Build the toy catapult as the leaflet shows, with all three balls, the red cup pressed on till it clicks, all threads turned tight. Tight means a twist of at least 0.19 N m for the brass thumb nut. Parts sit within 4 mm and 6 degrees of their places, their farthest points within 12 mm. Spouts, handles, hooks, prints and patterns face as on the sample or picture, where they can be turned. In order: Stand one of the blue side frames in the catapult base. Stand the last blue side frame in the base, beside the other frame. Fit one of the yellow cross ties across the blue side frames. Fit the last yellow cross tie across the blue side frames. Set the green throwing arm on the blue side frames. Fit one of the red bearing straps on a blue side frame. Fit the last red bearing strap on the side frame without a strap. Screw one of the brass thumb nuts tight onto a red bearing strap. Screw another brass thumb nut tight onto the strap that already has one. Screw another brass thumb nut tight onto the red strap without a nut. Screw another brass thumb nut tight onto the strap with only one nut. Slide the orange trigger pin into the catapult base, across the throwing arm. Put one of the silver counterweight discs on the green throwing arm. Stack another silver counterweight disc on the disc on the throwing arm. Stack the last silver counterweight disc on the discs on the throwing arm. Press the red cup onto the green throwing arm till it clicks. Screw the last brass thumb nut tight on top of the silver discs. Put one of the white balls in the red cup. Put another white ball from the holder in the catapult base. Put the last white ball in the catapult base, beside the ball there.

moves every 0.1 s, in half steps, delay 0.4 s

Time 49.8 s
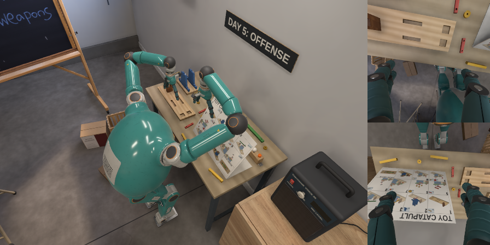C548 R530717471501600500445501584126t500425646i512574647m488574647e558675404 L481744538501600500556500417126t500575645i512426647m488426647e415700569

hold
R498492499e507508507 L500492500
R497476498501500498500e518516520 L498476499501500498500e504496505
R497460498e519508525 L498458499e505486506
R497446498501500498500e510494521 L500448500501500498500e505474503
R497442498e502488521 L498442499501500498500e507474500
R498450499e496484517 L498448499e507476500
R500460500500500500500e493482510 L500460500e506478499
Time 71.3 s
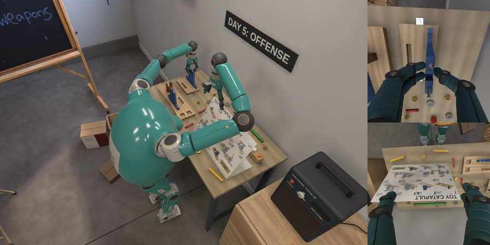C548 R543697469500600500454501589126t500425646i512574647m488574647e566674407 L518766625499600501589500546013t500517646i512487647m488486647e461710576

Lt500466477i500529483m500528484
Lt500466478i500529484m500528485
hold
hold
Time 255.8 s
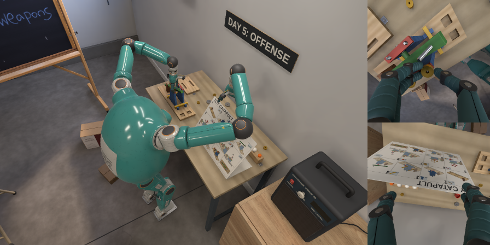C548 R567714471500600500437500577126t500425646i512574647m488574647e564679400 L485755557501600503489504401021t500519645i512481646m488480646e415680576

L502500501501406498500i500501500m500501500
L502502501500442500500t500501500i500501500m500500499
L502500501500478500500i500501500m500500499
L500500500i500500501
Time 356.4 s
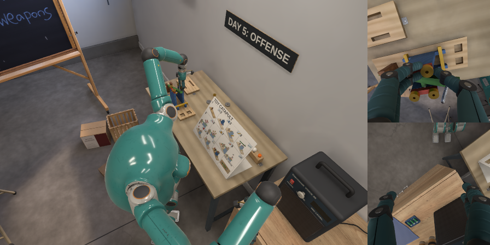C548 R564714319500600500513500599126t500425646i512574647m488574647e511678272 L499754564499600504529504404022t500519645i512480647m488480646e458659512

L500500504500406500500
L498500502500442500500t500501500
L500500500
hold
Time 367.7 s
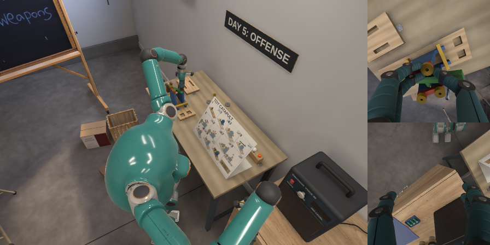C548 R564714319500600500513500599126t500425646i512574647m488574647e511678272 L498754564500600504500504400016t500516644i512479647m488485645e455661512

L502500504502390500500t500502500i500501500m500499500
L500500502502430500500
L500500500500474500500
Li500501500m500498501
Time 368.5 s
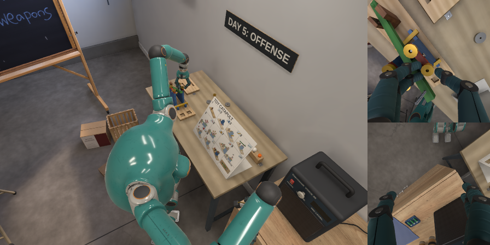C548 R564714319500600500513500599126t500425646i512574647m488574647e511678272 L500754564497600502597504476023t500520645i512477647m488482646e467655511

Lm500498500
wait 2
L500500500500510500500t500501500i500502499
L500500500500524500500t500498500i500505499m500502500
L498500500500560500500t500494499i500507498m500505499
L498502498500596500500t500491497i500509497m500507498
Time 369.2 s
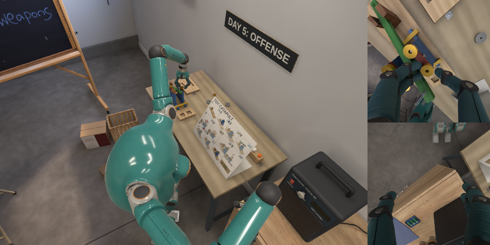C548 R564714319500600500513500599126t500425646i512574647m488574647e511679272 L499754564497600502597504476024t500520645i512478647m488481646e467655511

L500502498500610500500
L500500498498614500500t500492498i500508498m500506499
L498500498498616500500t500493498e456524507
L498500498500608500500
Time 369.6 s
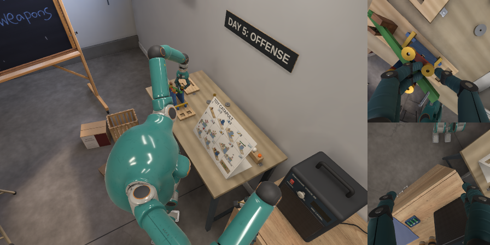C548 R564714319500600500513500599126t500425646i512574647m488574647e511679272 L499754564497600503589504454020t500519644i512481646m488482646e465656511

L500500498500568500500m500506498
hold
hold
hold
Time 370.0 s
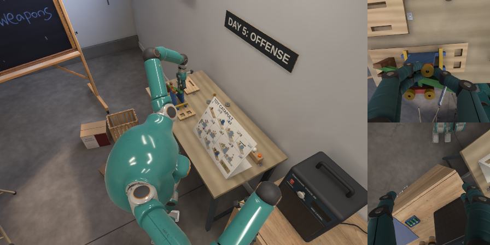C548 R564714319500600500513500599126t500425646i512574647m488574647e511678272 L499755564499600504525504403017t500517644i512482646m488483646e457660512

L500500500500496500500t500495498i500506498m500505498
L500500500500484500500t500498499i500502499m500502499
L502500500500444500500t500501500i500499500m500499500
L504498500500404500500t500502500i500498500m500498500
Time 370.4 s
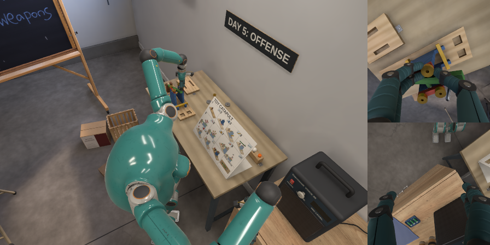C548 R564714319500600500513500599126t500425646i512574647m488574647e511678272 L499755564500600504495504400017t500517644i512482646m488483646e454662512

L504500500500386500500i500498500
L502500502500380500500
L500500502502380498500
L500500502502388500500
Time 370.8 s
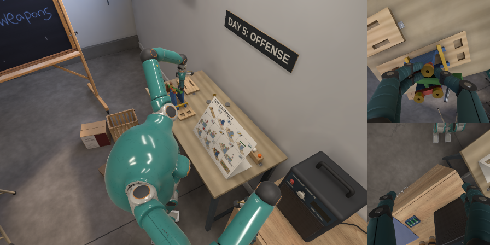C548 R564714319500600500513500599126t500425646i512574647m488574647e511678272 L499754564499600504514504401019t500518644i512482646m488482646e456660512

L500500500500430500500
Lt500501500m500500501
L500500500500496500500
hold
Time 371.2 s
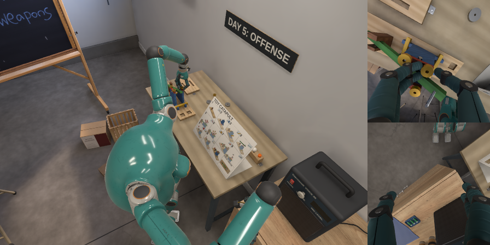C548 R564714319500600500513500599126t500425646i512574647m488574647e511678272 L499754564497600503585504447022t500519644i512480646m488480646e464656511

hold
L500502500500510500500t500498501i500504500m500503500
L500502498500524500500
L500502498500560500500t500501501i500501500m500501500e472510503
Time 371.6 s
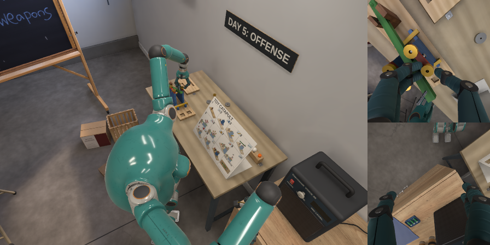C548 R564714319500600500513500599126t500425646i512574647m488574647e511678272 L499754564497600502597504476023t500520644i512479646m488480646e467655511

L500504498500596500500t500498499i500502499m500502499
L500502498500612500500t500494497i500505498m500505498
L498500498498616500500t500491496i500508497m500507497
L498500498498616500500t500495498i500507498m500504499
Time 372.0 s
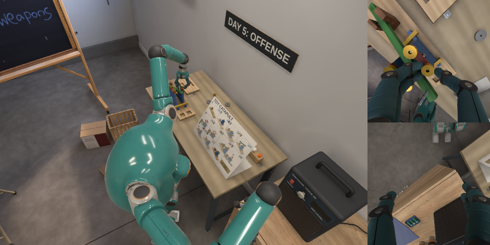C548 R564714319500600500513500599126t500425646i512574647m488574647e511678272 L499754564496600502595504468020t500519645i512481647m488482646e467655511

L498500500500608500500i500509498
L500500498500568500500t500496499i500510497m500502500
L502500498498526500500t500495499i500511497m500503500
Lt500494498m500503499
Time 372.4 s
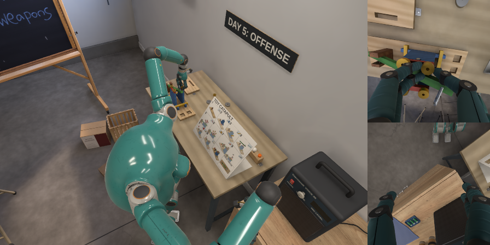C548 R564714319500600500513500599126t500425646i512574647m488574647e511678272 L499755564498600504545504411016t500517644i512480647m488487645e459659512

Lt500493498i500512497m500504499
L504500496500498500500t500495498i500509497m500503499
L504500496500494500500t500498500i500503500m500501500
L502500498500482500500t500501500i500499500m500499500
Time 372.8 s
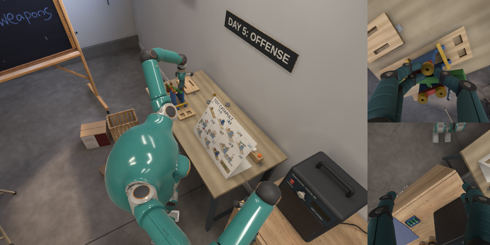C548 R564714319500600500513500599126t500425646i512574647m488574647e511678272 L498755564500600504495504400016t500516644i512480647m488488645e454662512

L504500498500444500500t500503500i500498500m500497500
L504500498500404500500
L504500500500384500500
L502498502500380498500
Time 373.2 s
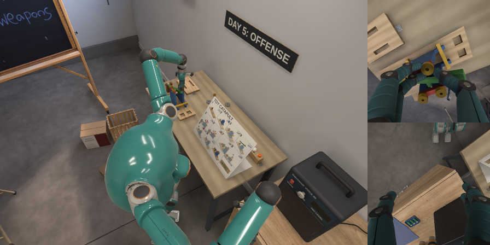C548 R564714319500600500513500599126t500425646i512574647m488574647e511678272 L498755564500600504496504400015t500516644i512479647m488488645e454661512

L502500502502380498500
L500500502502390500500i500501500e530490499
L500500502500432500500m500498500
L500500502500474500500t500501501m500497501
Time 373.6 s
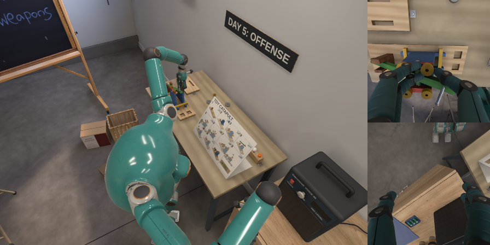C548 R564714319500600500513500599126t500425646i512574647m488574647e511678272 L499754564498600504553504415021t500519644i512477647m488484646e460658512

Li500501500
hold
Lm500498500
L500500500500502500500t500497500i500505500m500501501
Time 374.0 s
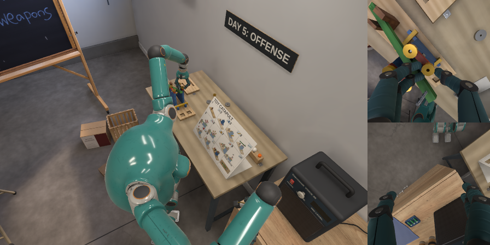C548 R564714319500600500513500599126t500425646i512574647m488574647e511678272 L499754564497600502596503474021t500519644i512478647m488484645e466656511

L500500500500510500500t500498499i500502499m500500501
L502500500500524500500t500495498i500505498m500503499
L502500500500560500500t500493498i500505498m500505499
L500502498500594500500t500497499i500503499m500502499
L498500498498612500500t500497499i500504499m500502499
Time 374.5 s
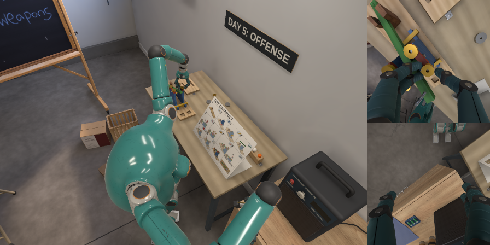C548 R564714319500600500513500599126t500425646i512574647m488574647e511678272 L499754564497600502597504475022t500520645i512480647m488482646e466656511

L496500498498616500500t500496499i500505499m500503499
L498500498500616500500i500506498
L498500498500608500500t500495498i500507498m500504499
L500500498500568502500
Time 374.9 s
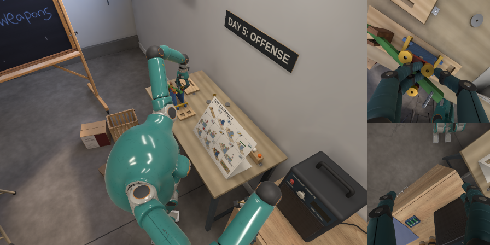C548 R564714319500600500513500599126t500425646i512574647m488574647e511678272 L499755564498600503578504438018t500517645i512481646m488484646e463657511

L500500498500524500500
Lt500495499
L502500500500500500500t500494498i500508498m500505498
Lt500495499i500506499m500504499
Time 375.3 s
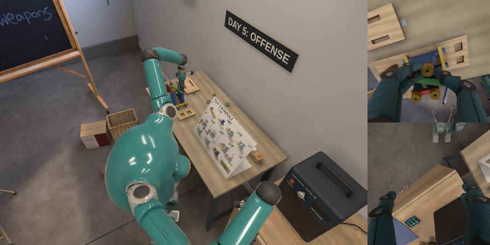C548 R564714319500600500513500599126t500425646i512574647m488574647e511678272 L499755564500600504506504400018t500517645i512481646m488484646e455661512

L502500500500496500500t500498500i500502500m500501500
L502500498500484500500t500501500i500499500m500499500
L502500500500444500500t500502500i500498500m500498500
L502500500500404500500
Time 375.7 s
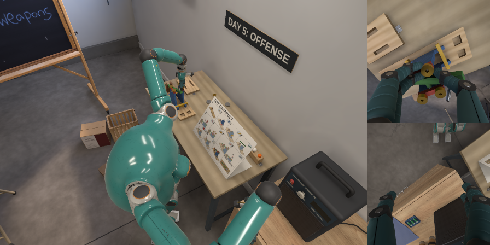C548 R564714319500600500513500599126t500425646i512574647m488574647e511678272 L498755564500600504495504400017t500517644i512481646m488484646e454661512

L502500500500386500500e532484496
L502500502500382500500i500501499
L500500502502380500500m500502499
L500500502502388500500i500501500
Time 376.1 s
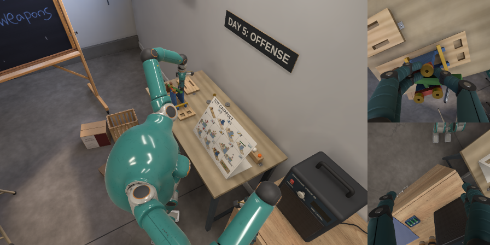C548 R564714319500600500513500599126t500425646i512574647m488574647e511678272 L499754564500600504514504401020t500518645i512479647m488481646e456660512

L500500502500430500500
L502500500500474498500m500501500
Lt500500499
hold
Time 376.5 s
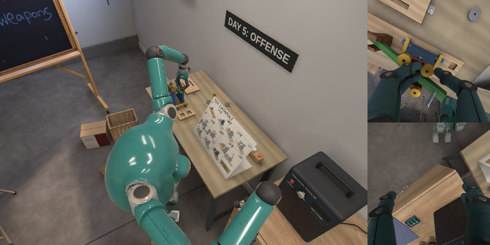C548 R564714319500600500513500599126t500425646i512574647m488574647e511678272 L499754564497600503585504447022t500519645i512479646m488481646e464656511

hold
L500500500500510500500t500501501i500501500m500500501
L500500500500524500500t500499500i500503499m500502500
L500502500500560500500t500494499i500506498m500504499
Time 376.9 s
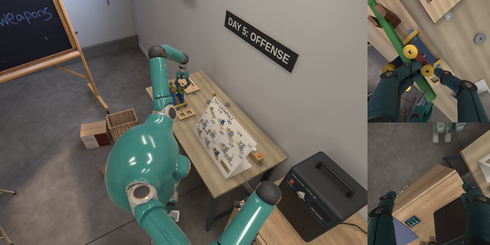C548 R564714319500600500513500599126t500425646i512574647m488574647e511678272 L499754564497600502597503476022t500519645i512480647m488481646e467655511

L500504498500596500500t500491497i500508497m500507498
L500502498500612500500
L498502498500616502500t500496499i500506499m500504499
L498500498498616502500
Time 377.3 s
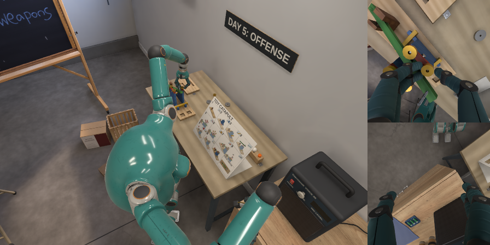C548 R564714319500600500513500599126t500425646i512574647m488574647e511678272 L499754564497600502595503468022t500519645i512480646m488481646e466656511

L498500498498606500500
L500502500500568500500t500495498i500508498m500505498
Lt500493498e488510503
Lm500506498
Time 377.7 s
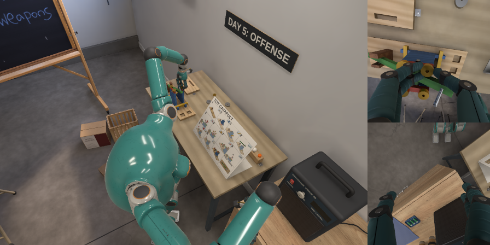C548 R564714319500600500513500599126t500425646i512574647m488574647e511678272 L499755564499600504545505411017t500517644i512481646m488483646e459659512

hold
Lt500495498i500506498m500505499
L502500498500496500500t500498499i500502499m500502499
L502500498500484500500t500501500i500499500m500499500
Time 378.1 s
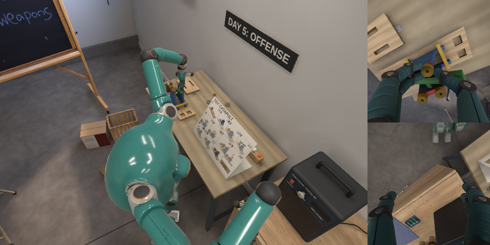C548 R564714319500600500513500599126t500425646i512574647m488574647e511678272 L499755564500600505495505400017t500517644i512482646m488483646e454662513

L502500500500444500500t500502500i500498500m500498500
L502500500500404498500i500499500
L502500502500386498500
L502500502500382500500
